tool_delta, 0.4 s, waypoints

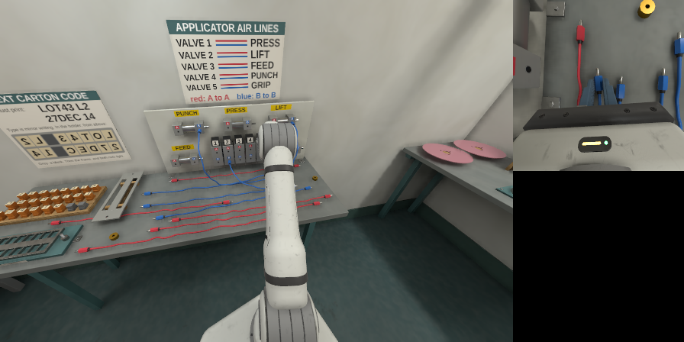R 147 574 774, 47 87 15, 32 -1 -95, 15. Base. Head -29 37. Camera 601, 0 60 80, 100 0 0

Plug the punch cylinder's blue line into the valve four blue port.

R516528431512499481485 B500500500
